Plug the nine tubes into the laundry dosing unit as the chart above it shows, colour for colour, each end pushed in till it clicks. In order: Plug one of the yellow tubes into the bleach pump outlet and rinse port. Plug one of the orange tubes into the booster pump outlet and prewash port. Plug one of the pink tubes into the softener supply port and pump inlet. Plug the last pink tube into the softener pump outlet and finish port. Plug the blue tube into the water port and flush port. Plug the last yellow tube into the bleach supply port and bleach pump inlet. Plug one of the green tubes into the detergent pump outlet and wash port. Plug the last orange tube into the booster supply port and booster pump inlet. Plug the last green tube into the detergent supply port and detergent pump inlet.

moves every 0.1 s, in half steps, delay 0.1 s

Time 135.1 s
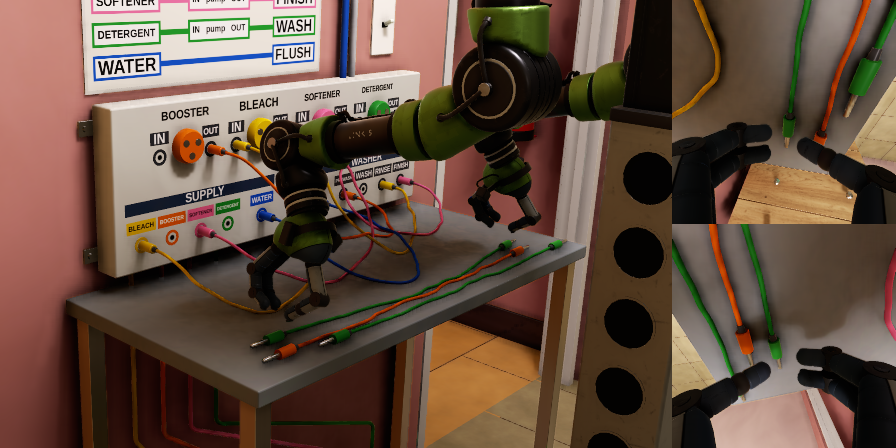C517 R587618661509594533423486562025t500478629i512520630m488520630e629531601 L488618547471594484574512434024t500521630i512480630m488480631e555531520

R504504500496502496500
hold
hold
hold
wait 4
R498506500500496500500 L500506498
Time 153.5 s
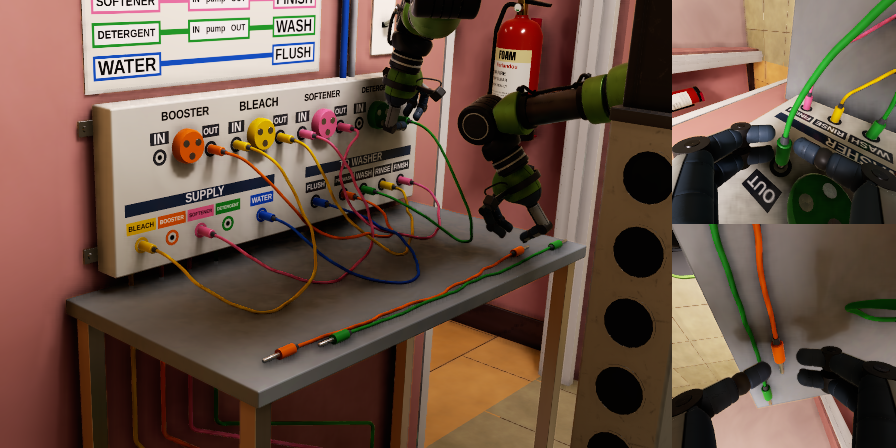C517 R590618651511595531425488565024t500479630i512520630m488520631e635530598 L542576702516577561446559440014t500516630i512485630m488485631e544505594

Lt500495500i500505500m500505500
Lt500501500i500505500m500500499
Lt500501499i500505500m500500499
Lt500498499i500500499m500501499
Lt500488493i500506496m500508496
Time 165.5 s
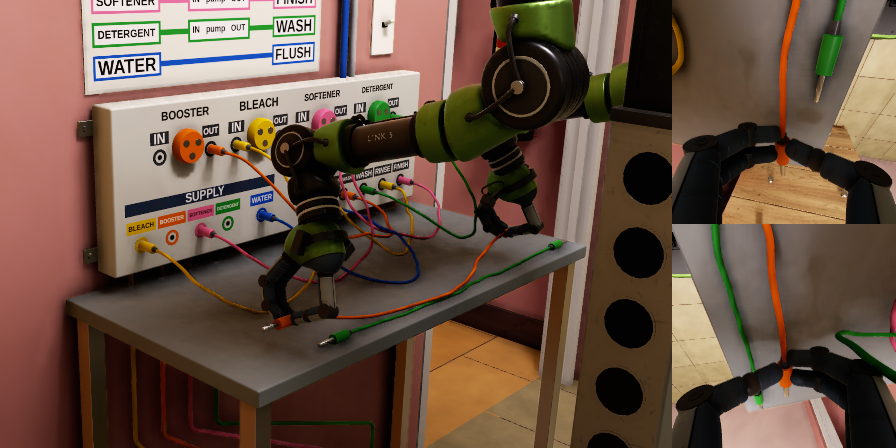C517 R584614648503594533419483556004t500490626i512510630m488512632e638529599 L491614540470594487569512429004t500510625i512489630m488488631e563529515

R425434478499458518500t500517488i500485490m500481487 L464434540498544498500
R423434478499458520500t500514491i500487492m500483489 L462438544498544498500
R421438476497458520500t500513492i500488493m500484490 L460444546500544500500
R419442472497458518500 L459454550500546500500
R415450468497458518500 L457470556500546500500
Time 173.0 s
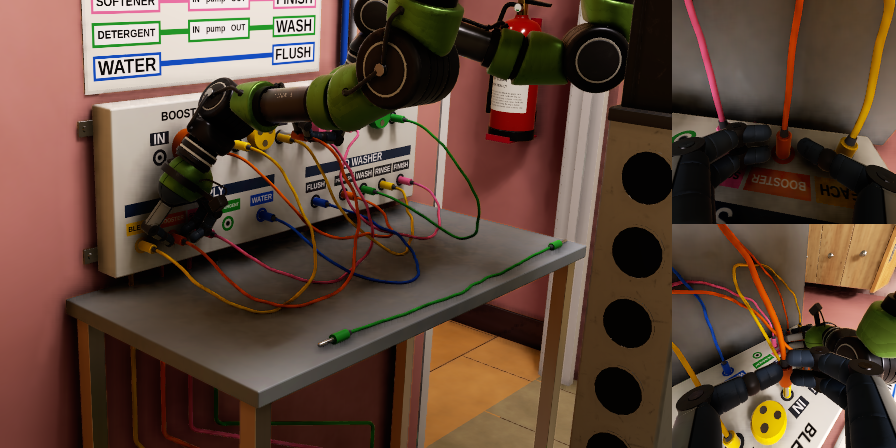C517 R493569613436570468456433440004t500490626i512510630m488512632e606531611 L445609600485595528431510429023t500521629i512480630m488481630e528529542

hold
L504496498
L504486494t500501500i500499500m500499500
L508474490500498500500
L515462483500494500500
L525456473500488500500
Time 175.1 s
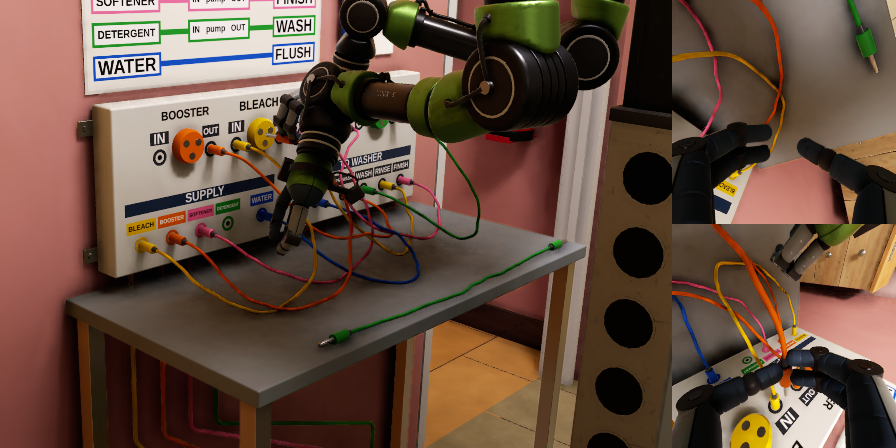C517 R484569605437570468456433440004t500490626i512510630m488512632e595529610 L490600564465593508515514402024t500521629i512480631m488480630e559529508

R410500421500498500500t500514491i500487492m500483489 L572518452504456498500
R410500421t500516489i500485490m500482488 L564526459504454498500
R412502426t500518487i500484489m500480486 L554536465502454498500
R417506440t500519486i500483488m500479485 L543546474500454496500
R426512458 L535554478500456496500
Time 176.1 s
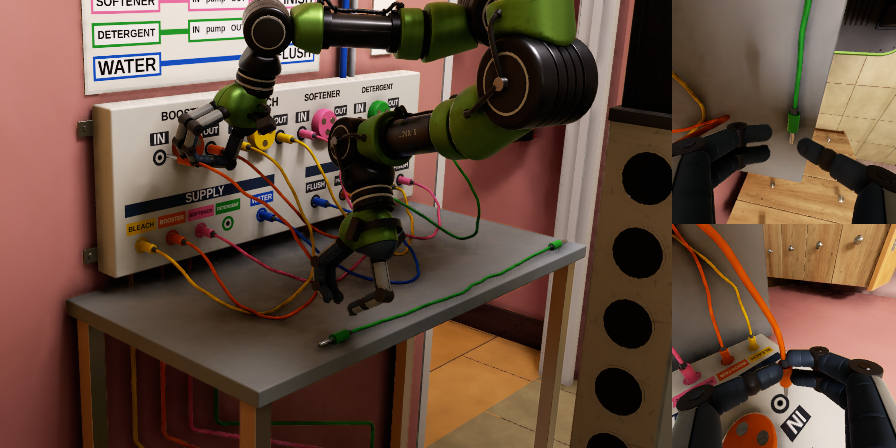C517 R450575586437570467457433439004t500491625i512510630m488513632e563514604 L510617550470594487572514432024t500521629i512480631m488480630e560528505

Rt500513492i500488492m500484490
L504500500500498500500
hold
hold
L502500500
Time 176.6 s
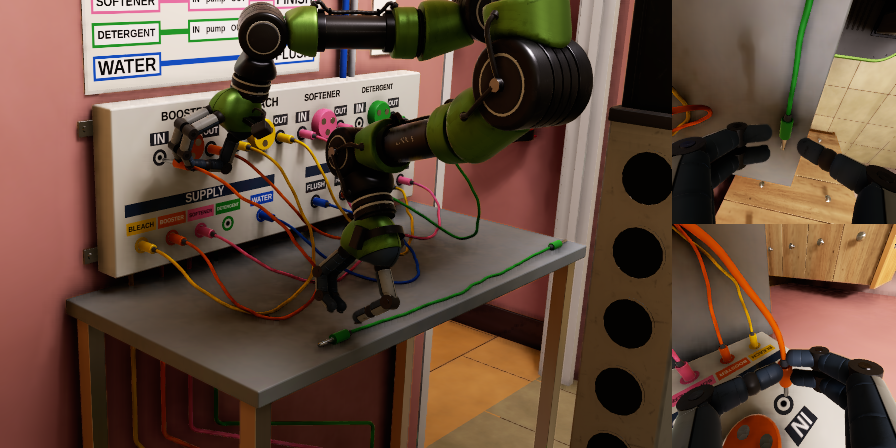C517 R450576586437570467457433439004t500490626i512510630m488512632e562514604 L511619550471594484575512435024t500521629i512480631m488480630e560528506

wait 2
L502498500
R502498502500502500500
R502498504500504500500
R500498506500506500500
R498500508500508500500
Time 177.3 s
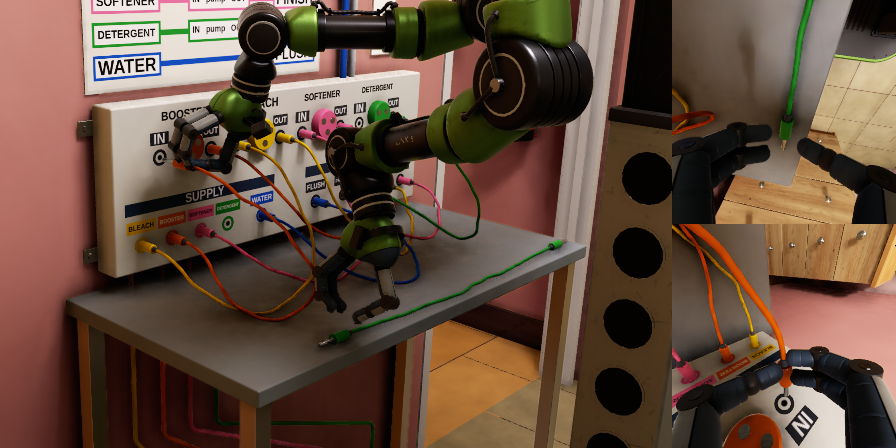C517 R449576587436570468456433440004t500490626i512510630m488512632e562514604 L511619550471594484575512435024t500521629i512480631m488480630e560528506

R493500512
R489498515
R485496517
R483496517
R483498517
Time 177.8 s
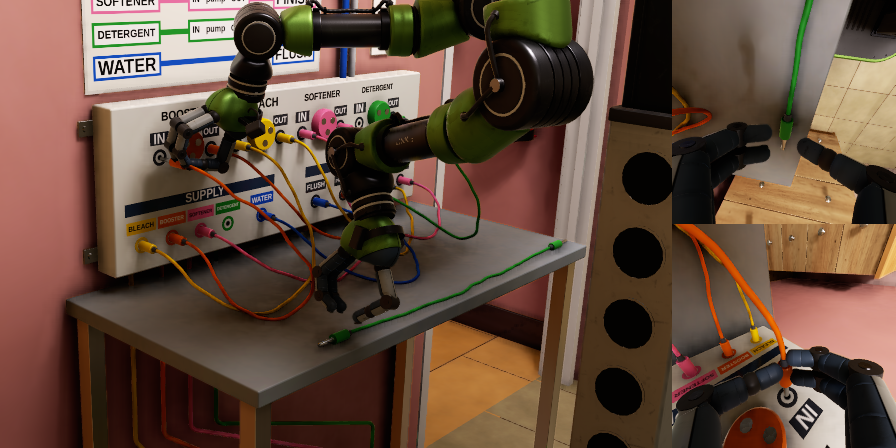C517 R447576590436570470454433441004t500490626i512510630m488512632e559511604 L511619550471594484575512435024t500521629i512480631m488480630e560528506

R485498517
R483496519
R479492525500502502500t500515490i500486491m500482489
R479494529t500517488i500484490m500481487
R476490533t500519486i500483489m500479486
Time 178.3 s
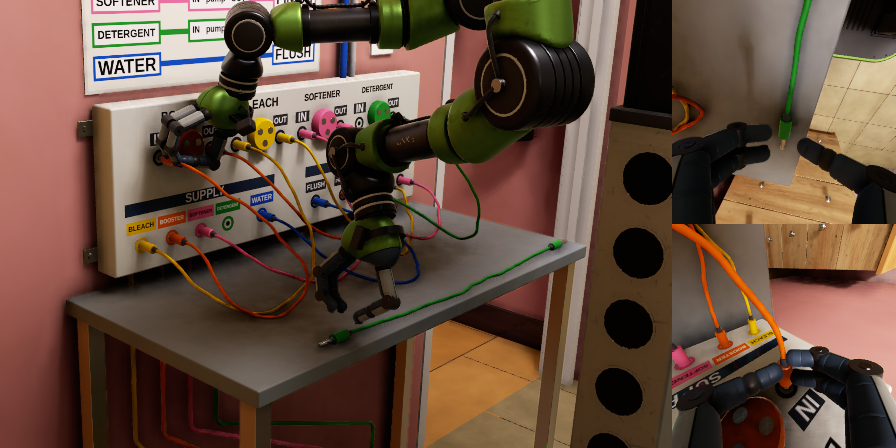C517 R443576593436571470454433441004t500490626i512510630m488513632e555508606 L511619550471594484575512435024t500521629i512480631m488480630e560528506

R470490539i500483489
R470488539m500479485
R474488535
R474488535
R479490527
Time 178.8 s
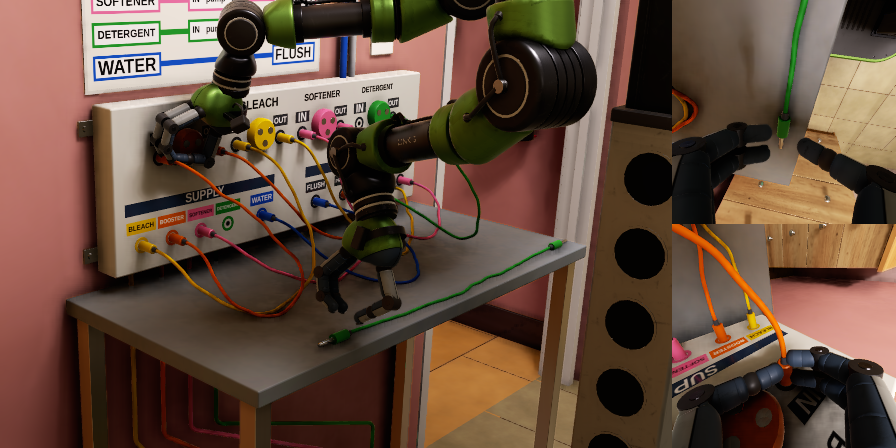C517 R441576595436571470454434441004t500491626i512510630m488513632e552505607 L512618549471594485575513435024t500521629i512480631m488480630e560528506

R487492517
R494496510
R498498502
R500498502
hold
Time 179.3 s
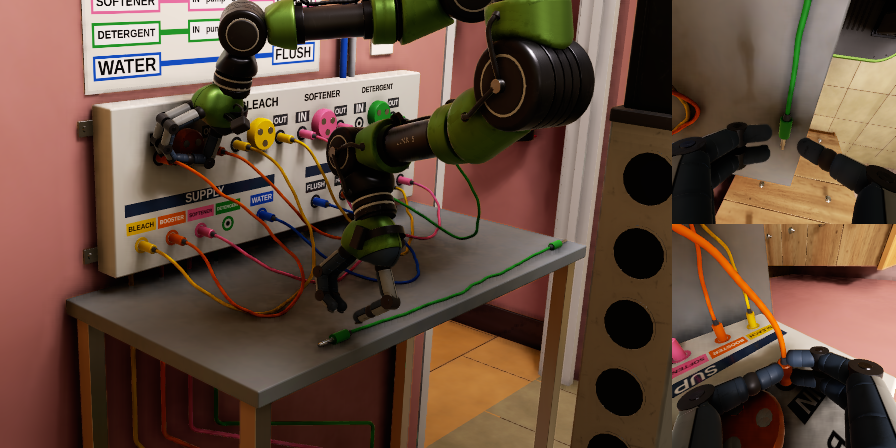C517 R441576595435570471454433442003t500491626i512510630m488513632e554507606 L511619550471594484575512435024t500521629i512480631m488480630e559528506

hold
hold
Rt500516488i500485490m500481487 L500498498
Rt500507495i500494495m500490492 L498498498
Rt500494502i500505500m500502497 L496498494
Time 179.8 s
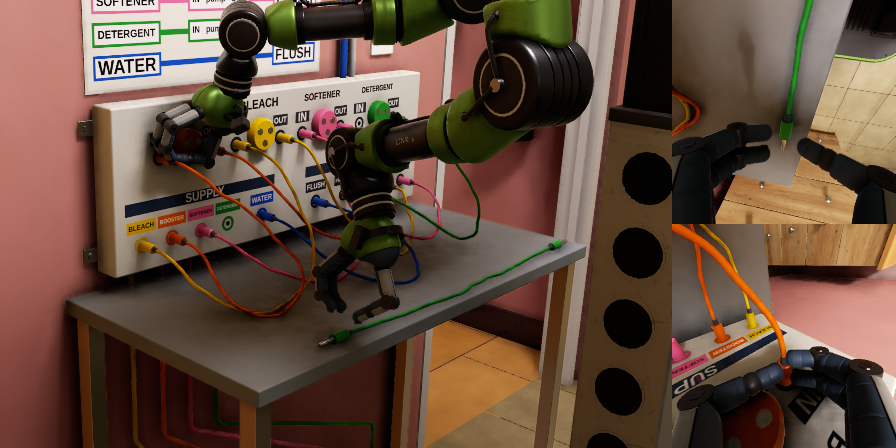C517 R441576595435570471454433442004t500491626i512510630m488513632e554507606 L511619550471594484575512435024t500521629i512480631m488480630e560528506

Rt500489504i500509501m500506498 L494496492
R502496504t500488505i500509502m500507500 L491494490
R506492504i500508502m500505501 L489494487
R518484507t500495501i500504500m500503500 L489494485
R529474511t500496501i500501500 L491494484
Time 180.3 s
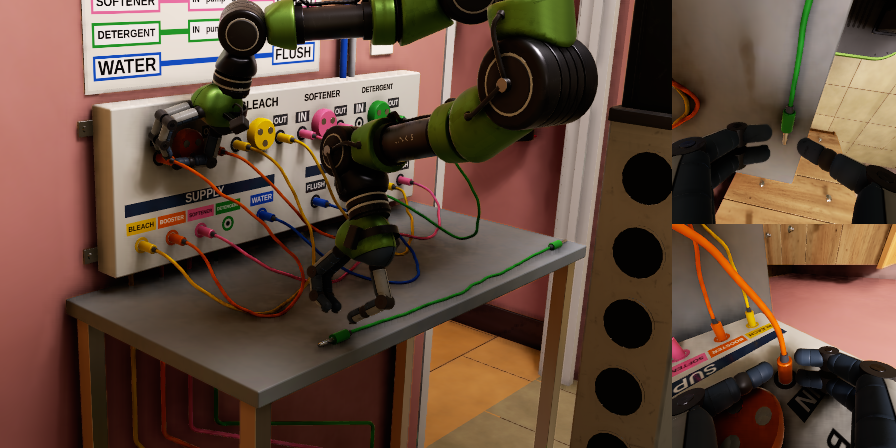C517 R441575595435570471454433442023t500479630i512520631m488519631e555508606 L509618547471594484575512435024t500521629i512480631m488480630e562528507

R549466520500504498500t500498500m500501500 L491494486
R569462527500510496500 L493494488
R590464537500518494500t500501499 L494494492
R606468543498522494500 L496496496
R614472548498526492500 L500498498
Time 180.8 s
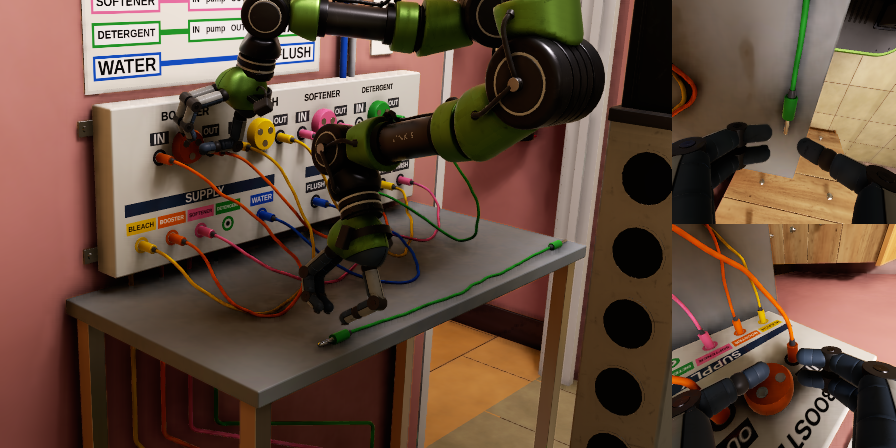C517 R455568601435572476448434445025t500478630i512520631m488520631e571519608 L506617544471594484575512435024t500521629i512480631m488480630e564528507

R618476550500528492500t500501500
R618482552500528492500
R619488554500528494500
R617494558500528496500
R617498562500530496500
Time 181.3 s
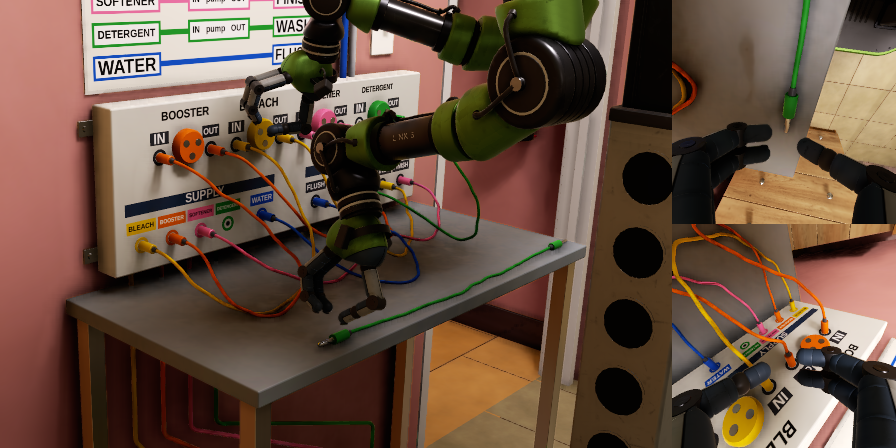C517 R481564613435575489434437458024t500479629i512520631m488520631e592528611 L506617544471594484575512435024t500521629i512480631m488480630e564528507

R617500564500530496500
R615500564500530496500
R615502562500530496500
R615502562500528496500
R615502562500528496500
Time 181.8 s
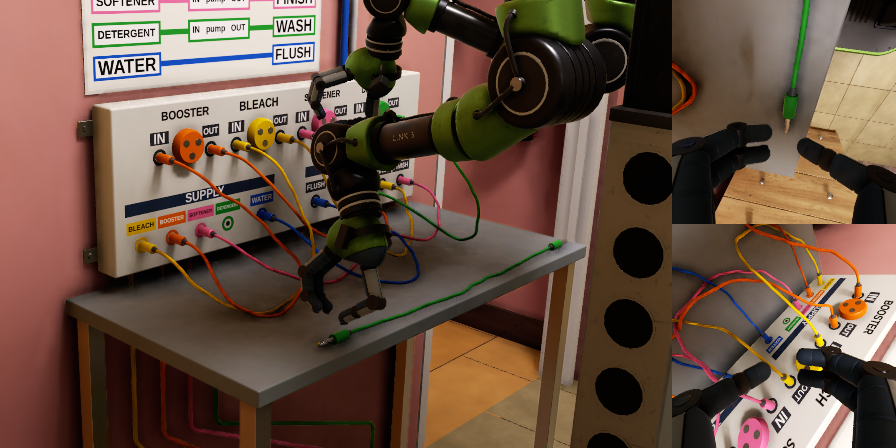C517 R507564628436577504425439475024t500479629i512520631m488520631e614532611 L506617544471594484575512435024t500521629i512480631m488480630e564528507

R613502560502530494500
R613510556502530494500
R614518550502530492500
R616528540500530492500
R617536532500530490500
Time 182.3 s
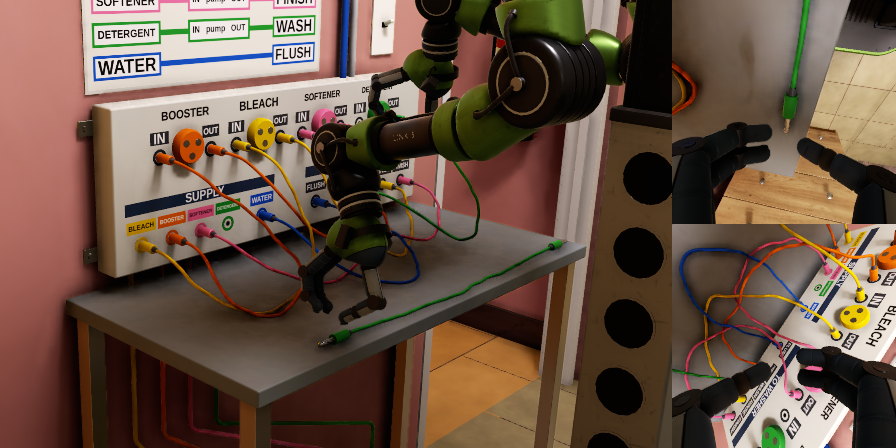C517 R532566641443580518418443492024t500479629i512520631m488520631e633531606 L506617544471594484575512435024t500521629i512480631m488480630e564528507

R617542528499530486500
R617546526499530484500
R617546524499530482500
R617548524499530482500
R615546524497530480500
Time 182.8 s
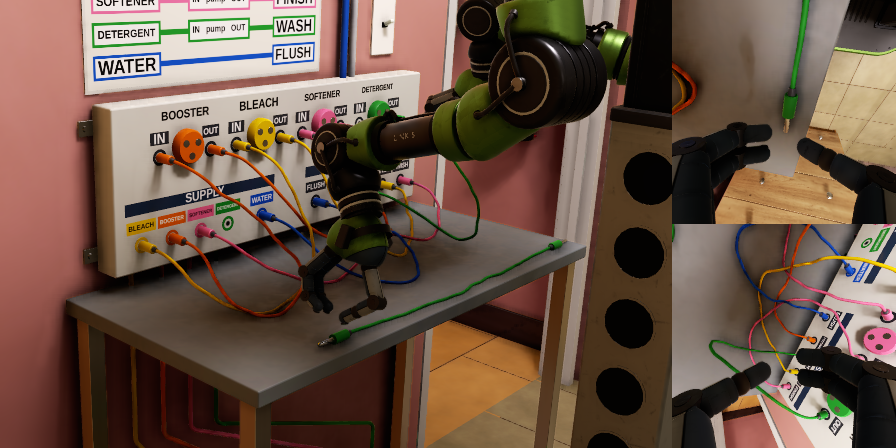C517 R559576648457585529413452512024t500479629i512520631m488520631e646526596 L506617544471594484575512435024t500521629i512480631m488480630e564528507

R615548524497530480500
R611550524497530480500
R603552523497530480500
R589558518495530480500
R577564518495528480500
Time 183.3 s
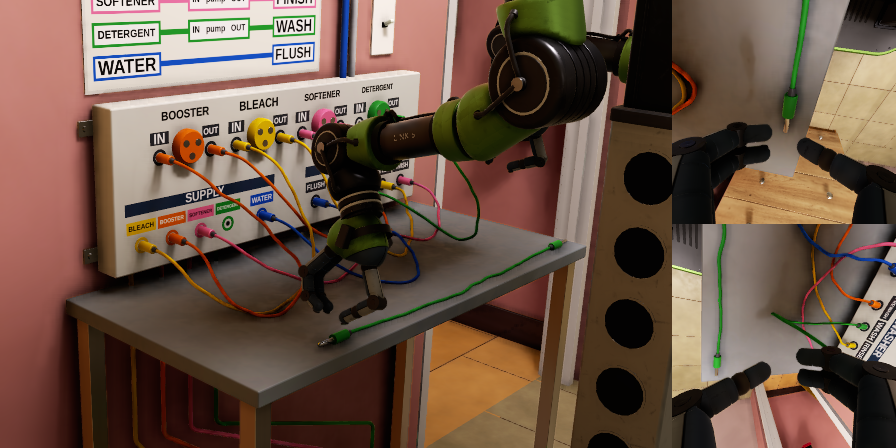C517 R585588653478591534412466534024t500479629i512520631m488520631e647524585 L506617544471594484575512435024t500521629i512480631m488480630e564528507

R563572515495528480500
R555576513495530482500
R549578512497530482500
R547578512497528484500
R546572510499526486500
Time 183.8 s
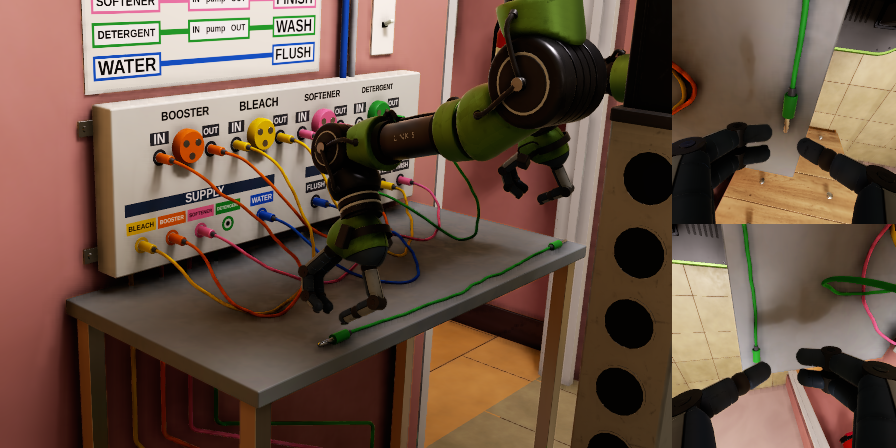C517 R599605656499594533419480555024t500479629i512520631m488520631e639526586 L506617544471594484575512435024t500521629i512480631m488480630e564528507

R540562508499524488500
R530546505498518490500
R520530505498512494500
hold
hold
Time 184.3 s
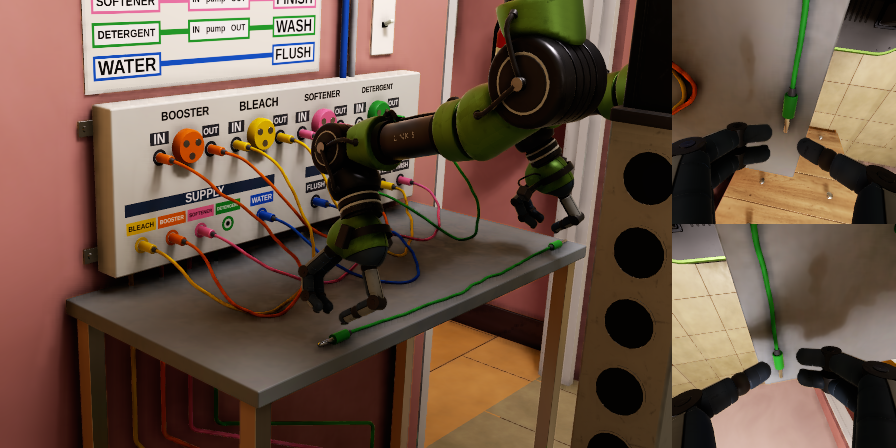C517 R606616658511594531426487566024t500479629i512520631m488520631e634528588 L506617544471594484575512435024t500521629i512480631m488480630e564528507

R500500500
hold
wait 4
R498500500
hold
hold
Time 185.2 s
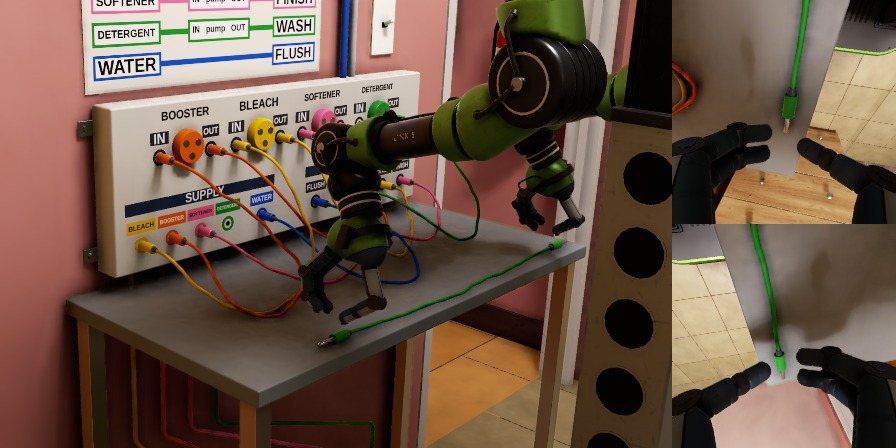C517 R606617658512594531427487567024t500479629i512520631m488520631e633528589 L506617544471594484575512435024t500521629i512480631m488480630e564528507

hold
B500499500
B500492500
B500482500
B500478500
B500484500
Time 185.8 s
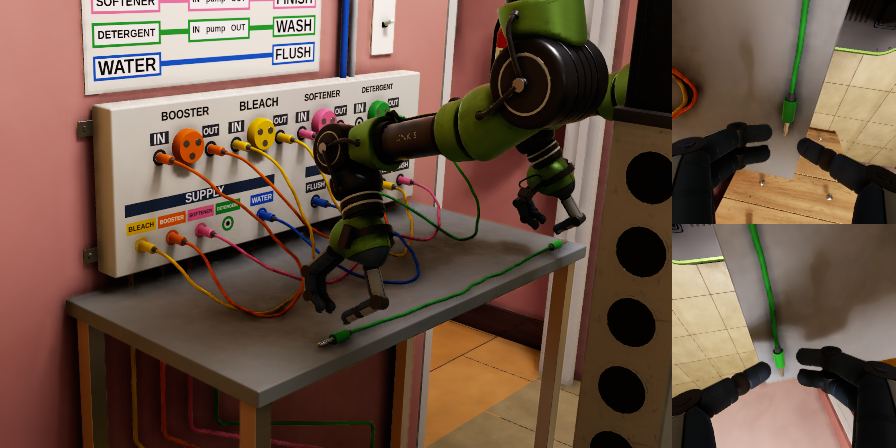C517 R609616661512594531426487567024t500479629i512520631m488520631e637528593 L509617547471595485575512435024t500521629i512480631m488480630e568528512

hold
hold
hold
hold
hold
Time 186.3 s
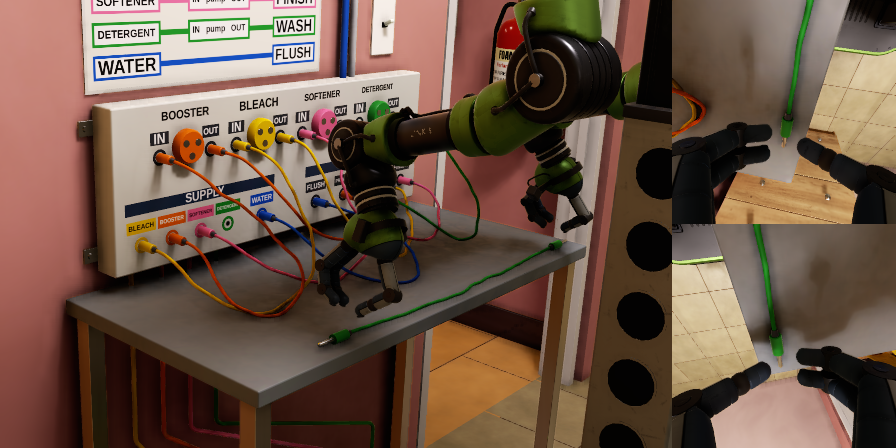C517 R611616663512594531426487567024t500479629i512520631m488520631e639528594 L511617550471594484575512435024t500521629i512480631m488480630e569528513

R506502504
hold
hold
hold
hold
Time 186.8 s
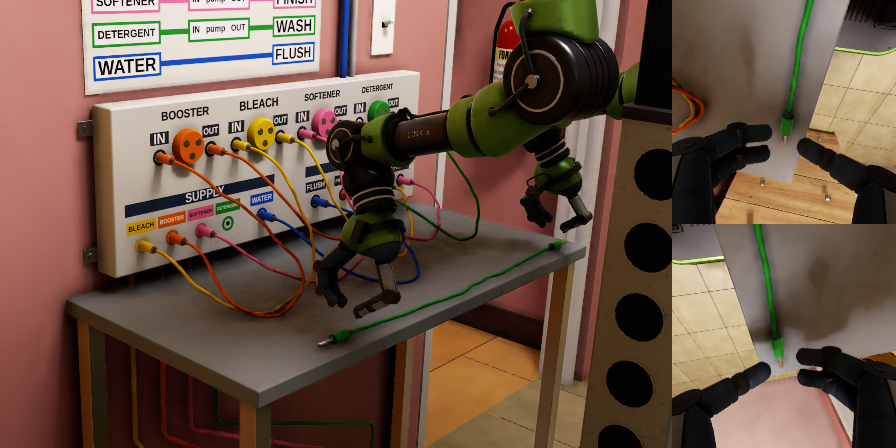C517 R611617664511594531427487567024t500479629i512520631m488520631e638528594 L511617550471594484575512435024t500521629i512480631m488480630e569528513

hold
R500506498 L498508498
R500516498 L498516500
R500530496500498500500 L498528502500502500500
R498538496500498498500 L496536500
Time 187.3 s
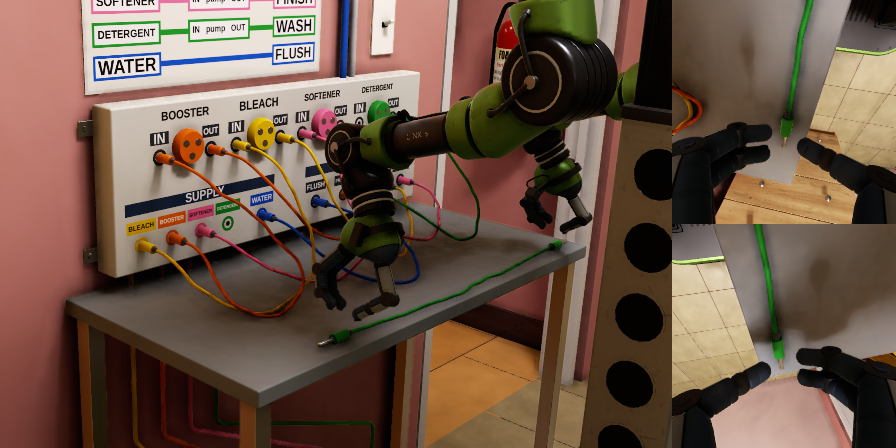C517 R611618663512594531427487567024t500479629i512520631m488520631e638528595 L511619550471594484575512435024t500521629i512480631m488480630e568528514

R498540496500498498500 L496540500500502500500
R498536498 L498538500
R500528498 L500528500
R500518498 L500518500
R502510498 L500510498
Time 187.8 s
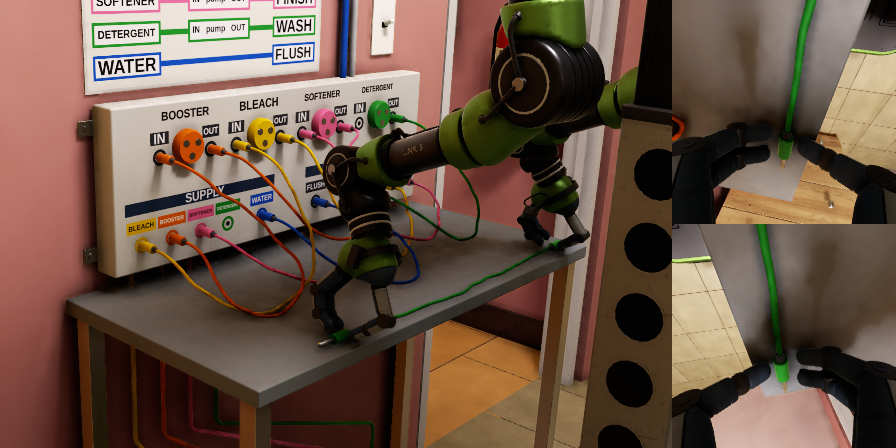C517 R611626663512594531426488566024t500479629i512520631m488520631e636529598 L510626550471594484574512434024t500521629i512480631m488480630e565529517

L500508500
hold
Rt500502502i500496500m500496500 Lt500499502i500504500m500504500
Rt500503502i500495500m500495500 Lt500498502i500505500m500505500
Ri500495500m500495500 Lt500498502
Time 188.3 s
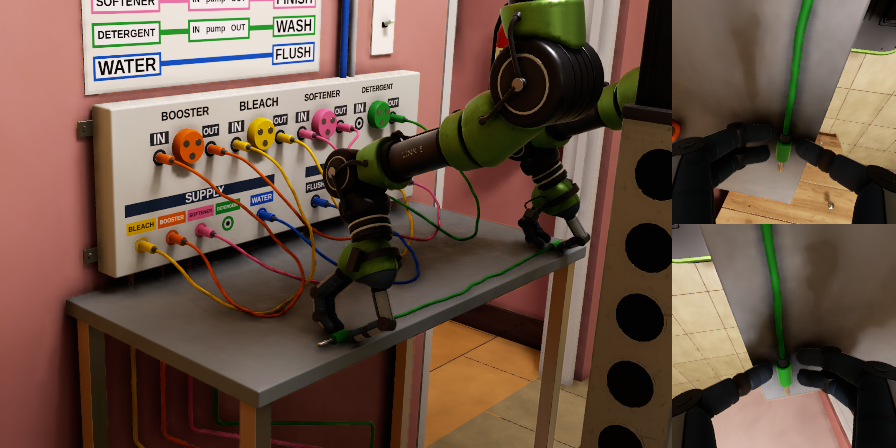C517 R611627663512594531426488566019t500482628i512518631m488518631e636529598 L510627550471594484574512434020t500519627i512482630m488481630e565529517

Rt500503501i500495500m500495500 Lt500498502i500504500m500505500
Rt500504501i500495500m500495500 Lt500497502i500504501m500505500
Ri500495500m500495500 Li500504501m500505500
Rt500499501i500495500m500499500 Lt500497502i500504501m500505500
Rt500499500i500500501m500499499 Lt500503502i500504501m500499500
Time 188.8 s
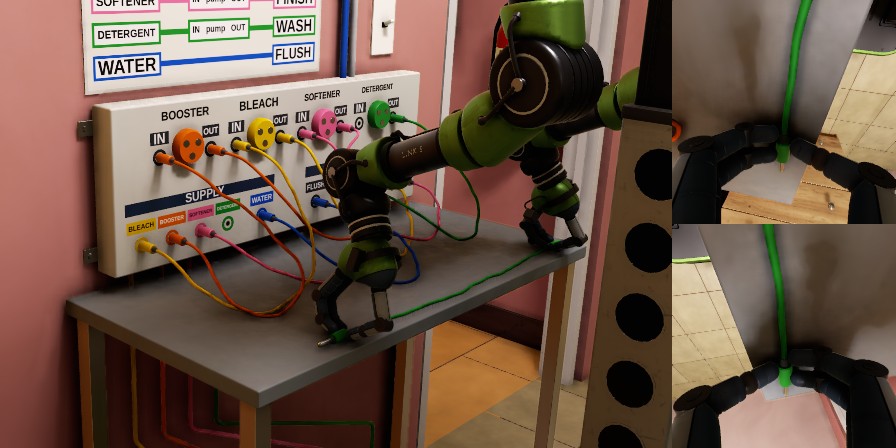C517 R611627663512594531426488566008t500487629i512512630m488513631e636529598 L510627550471594485574512434009t500514628i512487630m488488631e565529517

Rt500509495i500494497m500492496 Lt500501501i500500501m500501499
Rt500518488i500487492m500485491 Lt500492496i500506497m500508496
Rt500523482i500483489m500480488 Lt500483488i500512493m500515491
Rt500520484m500480487 Lt500478482i500517489m500520487
R500500498t500518486 Lt500480484
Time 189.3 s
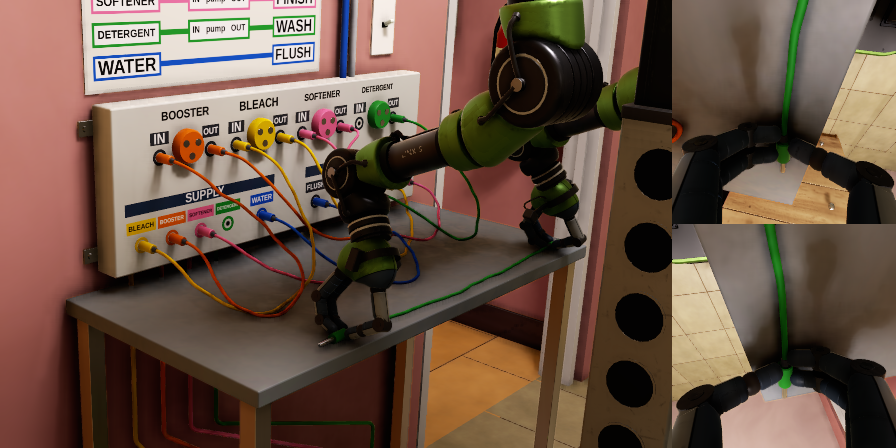C517 R611627663512594531426488566004t500491626i512511629m488513631e636529598 L510627550471594485574512434005t500510626i512489629m488488631e565529517

R500494498 L502496498t500482487
R498484496 L504486500502500502500
R494466496502498500500t500516489i500485491m500482488 L504468504502502502500
R488450495502494502500t500513492i500487493m500485491 L502450510504506504500t500485490i500515491m500518489
R478436499502488502500 L495436518504512504500t500488493i500512493m500515491
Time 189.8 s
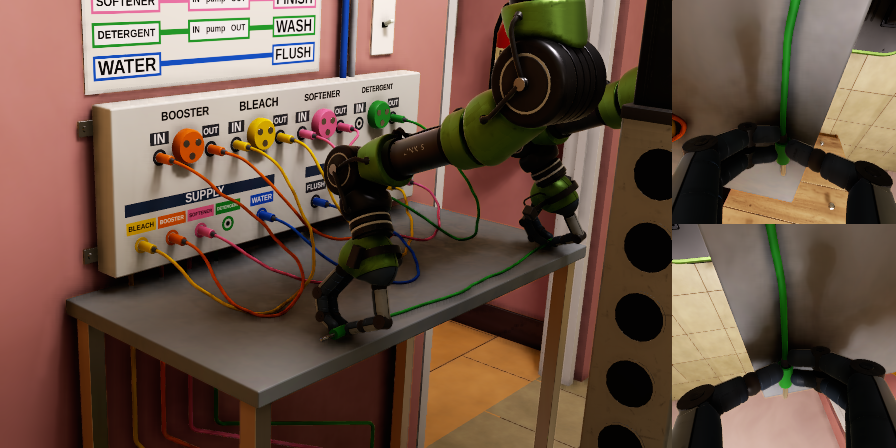C517 R610623662512594532425487565004t500491626i512511630m488513631e639529596 L510623551470594486574514434004t500510625i512489629m488488631e567528514

R466428502500480502500 L489430525504520504500
R452426508502470502500 L478430537504530504500
R441428515502462502500t500514491i500487492m500484490 L470432545504538504500
R435430517502456502500 L466434548502544504500
R431432519502456502500t500513492 L461436552500546502500
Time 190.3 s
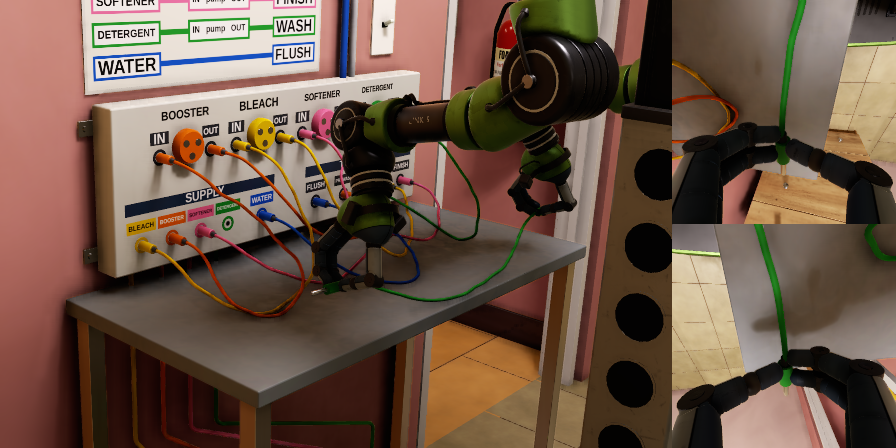C517 R600607664503594534414485548004t500491626i512511630m488513632e643528597 L506608558465594496558518421004t500510625i512489630m488488631e567528511

R427436516504456502500 L461444554498546502500
R423440514504456502500 L461454560498544502500
R419446510504454502500 L461470566498544502500
R417450510502454502500 L458484572496544500500
R414452508502456500500 L456496578496544500500
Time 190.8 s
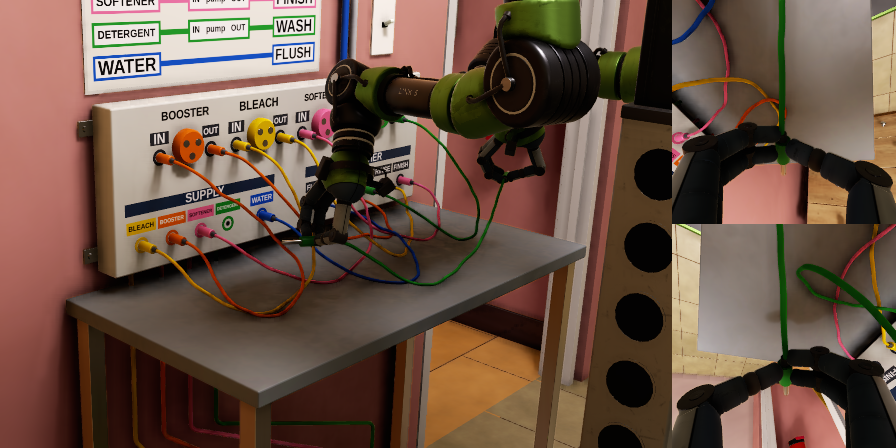C517 R583593667489593535402483515004t500490626i512511630m488513632e642529603 L497598572465593507527517405004t500510625i512489630m488488631e561530517

R412454508500456500500 L456500580494544498500
R412456508500456498500 L458502582494546498500
R414456508500456498500 L458502582494546498500
R414454508500454498500 L458502580496546498500
R412454506500454498500 L458502578496544498500
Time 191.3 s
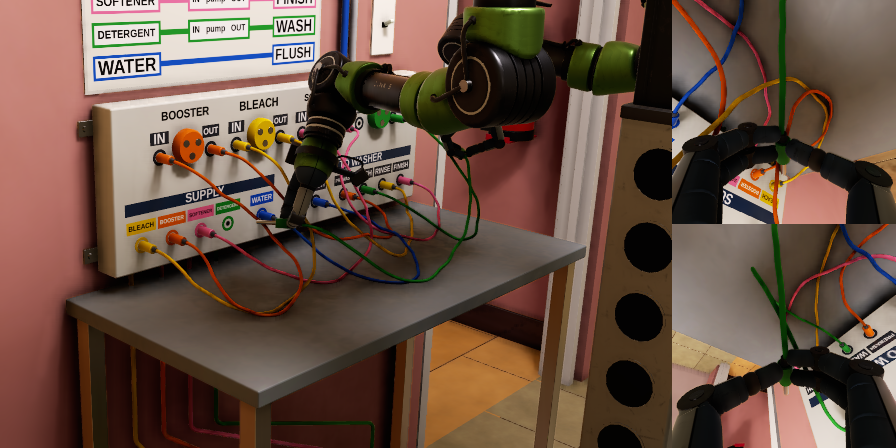C517 R562583669479593530403485481004t500490626i512511630m488513632e633531611 L487598591470594514492513401004t500510625i512489630m488488631e551532530

R412454508500456496500 L458502578496544498500
R412456506500456496500 L460506576498544498500
R415460510498456494500 L463512564498544498500
R421466510498454496500 L469520551498544498500t500487492i500513493m500516491
R433480515498456496500 L476530535498546500500
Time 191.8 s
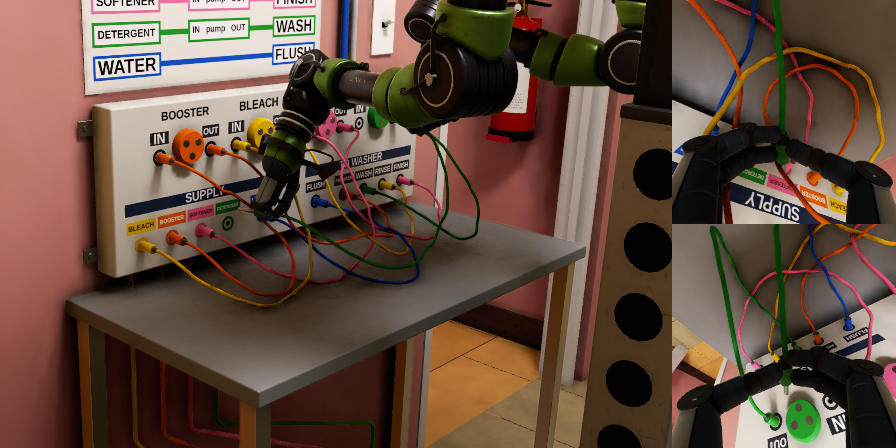C517 R542574671474594520415488448004t500490626i512511630m488513632e619532617 L478600608479596521459510410004t500510625i512489630m488488631e544531542

R445498519498456496500 L481538523500544500500t500488493i500512493m500515491
R459512522498460496500 L485540515500540500500
R469520520498464496500 L487536511500536500500
R481518515500474498500 L492526508500528500500
R489512511500482498500 L496518504500518500500
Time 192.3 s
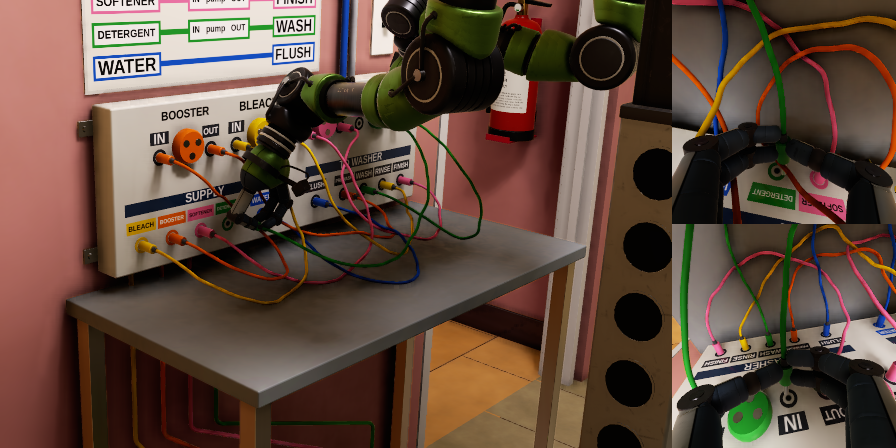C517 R531575675472596510436489424004t500490626i512511630m488513632e612531621 L474608613487596525432510427004t500510626i512489630m488488631e542531544

R496506506
R500502502500496500500
hold
hold
hold
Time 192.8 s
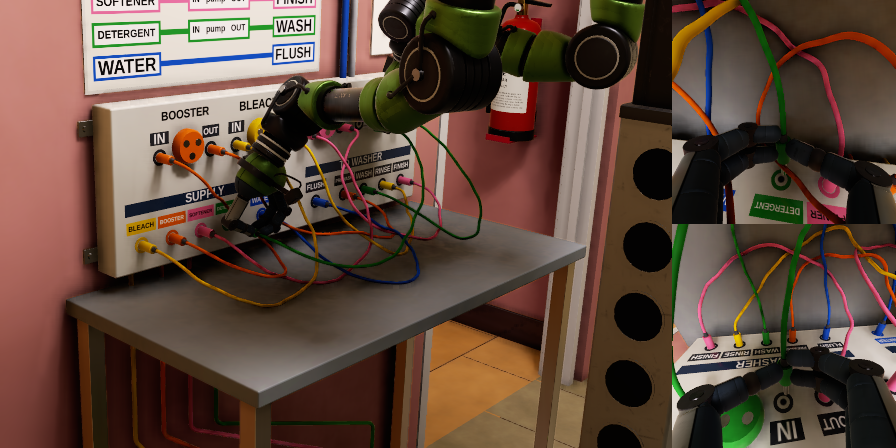C517 R530576677472596508440490421004t500490626i512511630m488513632e612531621 L473610613489596526428510431004t500510626i512489630m488488631e541531544

hold
R502498498
hold
hold
hold
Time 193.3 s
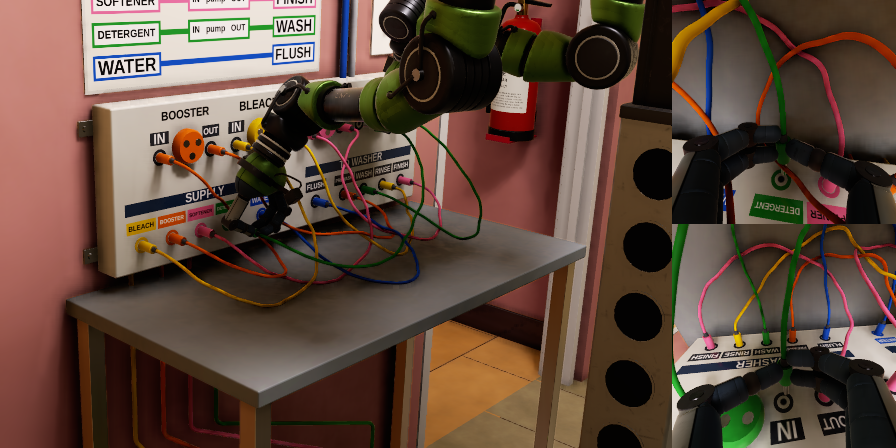C517 R530576677472596508440490421004t500490626i512511630m488513632e612531621 L473610613489596526428510431004t500510626i512489630m488488631e541531544

hold
hold
R502500498
hold
hold
R502498498
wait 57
L504498496500498500500
L508496494502492498500
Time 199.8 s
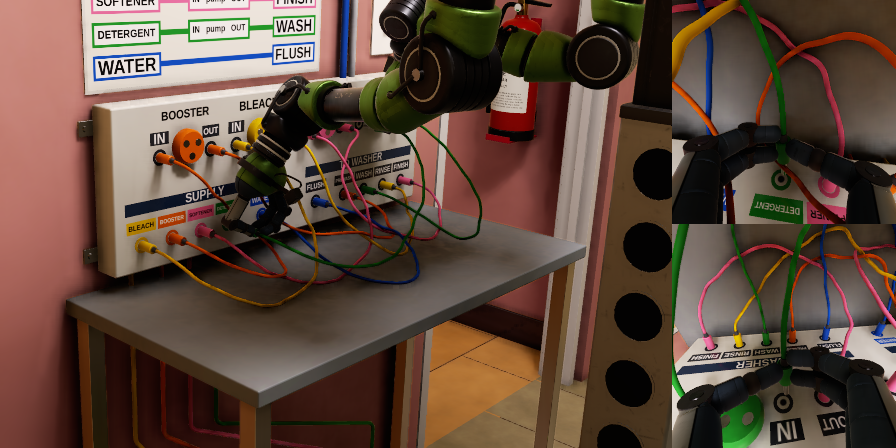C517 R530576676472596508440490421004t500490626i512511630m488513632e612531621 L473610613489596526429510431004t500510626i512489630m488488631e542531544

L517492489502484498500
L525488485504474498500
L533486480504466496500
L537484478506462496500
L539484478506460496500
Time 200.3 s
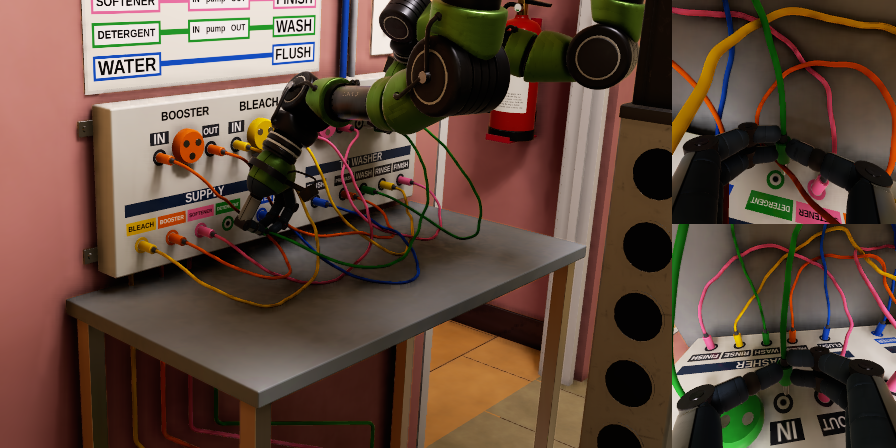C517 R530576676472596508440490421004t500490626i512511630m488513632e612531621 L479608610485595527444514418004t500510626i512489630m488488631e544532540

L537486480506458496500
L531488486504458494500
L523490489504458494500
L516492495506458494500
L512492497506458496500
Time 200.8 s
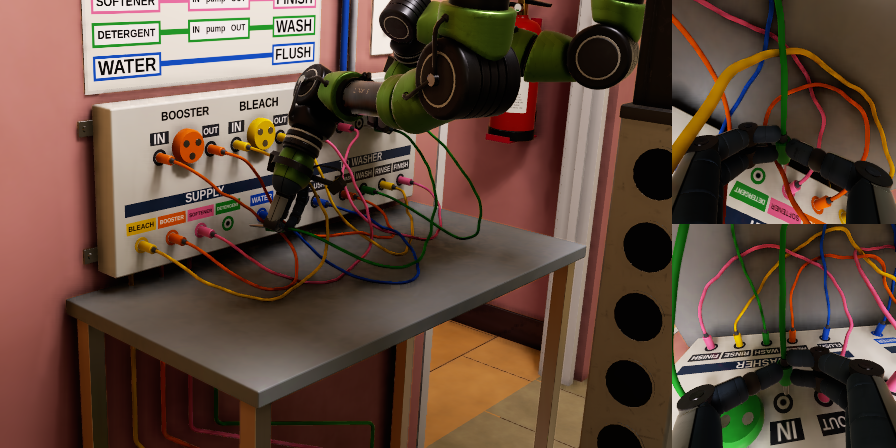C517 R530576676472596508440490421004t500490626i512511630m488513632e612531621 L485605607480595525475519405004t500510626i512489630m488488631e546532538

L512494499506458496500
L512494499506458496500
L512494499506458496500
L510494498506460494500
L510494500506460494500
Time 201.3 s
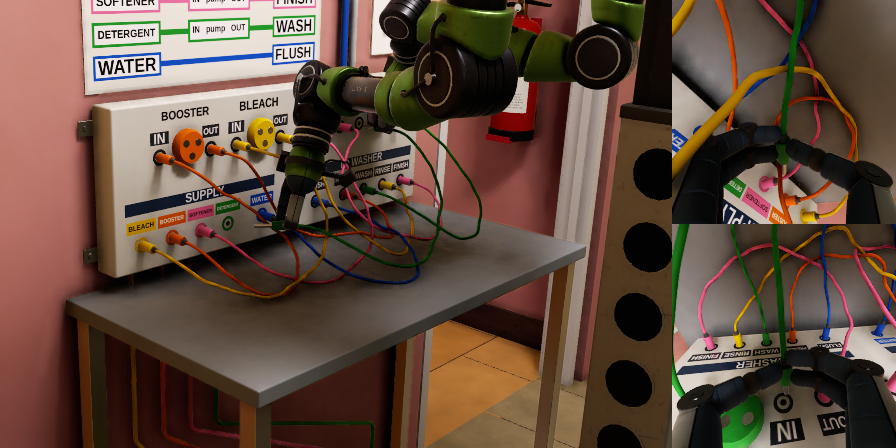C517 R530576676472596508440490421004t500490626i512511630m488513632e612531621 L487604607475594522507525403004t500510626i512489630m488488631e545532540

L510494498506460494500
L510494498504462496500
L508494500504466496500
L506496500504474498500
L504496500502484498500
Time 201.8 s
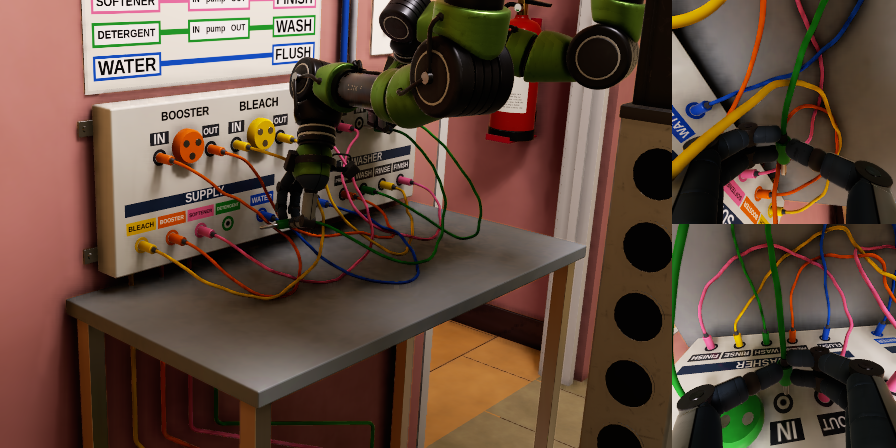C517 R530576677472596508440490421004t500490626i512511630m488513632e612531621 L489603607472594518534528410004t500510626i512489630m488488631e544532541

L504498498502492498500
L502498498
hold
hold
hold
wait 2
